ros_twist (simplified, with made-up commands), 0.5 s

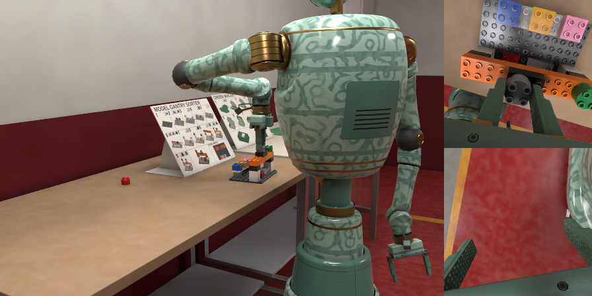R -33 -310 538, -26 -14 -96, 30 93 -21, 110. L 289 140 981, -1 0 -100, 72 -69 0, 30. Base. Camera -1252 835 1301, 93 -33 -19, -33 -94 -1

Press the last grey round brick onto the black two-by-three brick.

right_twist: {linear: {x: 0.000, y: 0.000, z: 0.000}, angular: {x: 0.00, y: 0.00, z: 0.00}}
right_gripper: {position: 0.110}
left_twist: {linear: {x: 0.000, y: 0.000, z: 0.002}, angular: {x: 0.00, y: 0.00, z: 0.00}}
left_gripper: {position: 0.042}
cmd_vel: {linear: {x: 0.000, y: 0.000}, angular: {z: 0.000}}
